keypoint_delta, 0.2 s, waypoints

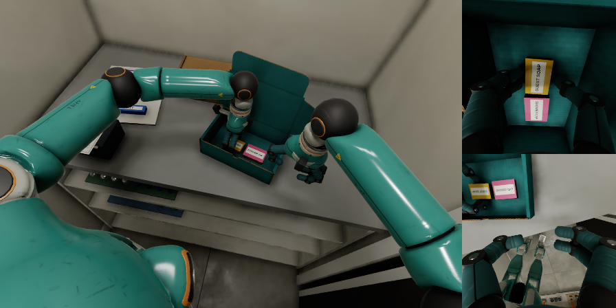R 187 515 303, -2 98 17, 89 9 -44, 44, tips 0 -31 130, 12 30 131, -12 30 131. L 60 638 475, -1 100 0, 45 1 89, 50, tips 0 33 146, 12 -34 147, -12 -35 146. Base. Camera 667, 6 83 55, 100 -7 0

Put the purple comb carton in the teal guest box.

R500500501500500499500500499t500500500i500500500m500501500 L500467500502500504498501496t500504500i500498500m500500500 B500500500
